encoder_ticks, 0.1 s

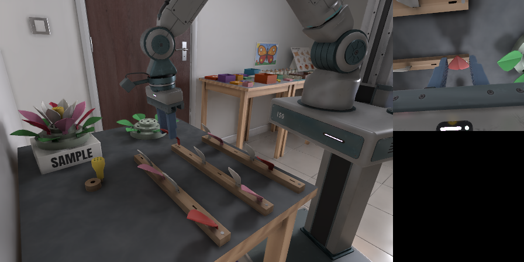R joints 8 41 3 101 -6 44 -17, 560 -58 852, -10 -3 -99, 27 -96 0, 35. Torso joints 513. Base. Camera 700 497 1080, -35 -86 -37, -93 36 2
2137,2514,2081,3196,1978,2545,1858,35,513,0,0,2048

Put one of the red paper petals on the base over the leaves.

2157,2492,2085,3169,1983,2591,1837,34,513,0,0,2048
